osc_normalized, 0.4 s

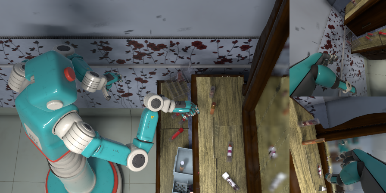R 414 -316 881, 13 -58 -80, 83 -38 40, 22, tips 10 9 82, 10 53 83, 4 28 48, -6 26 43, -14 26 39. L 300 -14 836, 0 0 -100, -100 0 0, 63, tips 10 8 81, 14 -69 82, 3 -70 83, -8 -70 80, -19 -69 68. Camera -98 -689 2423, 26 32 -91, 72 -69 -4

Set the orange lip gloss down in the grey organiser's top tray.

[0.194, 0.106, 0.036, -0.300, 0.240, 0.238, 0.29, 0.000, 0.000, 0.000, 0.000, 0.000, 0.000, 0.000, 0.000, 0.000, 0.000, 0.000, 0.000, 0.000, 0.000, 0.000, 0.000, 0.000, 0.000, 0.000, 0.000, 0.000, -1.00, 0.000, 0.000, 0.000, 0.000, 0.000, 0.000, 0.000, 0.000, 0.000, 0.000, 0.000, 0.000, 0.000, 0.000, 0.000]
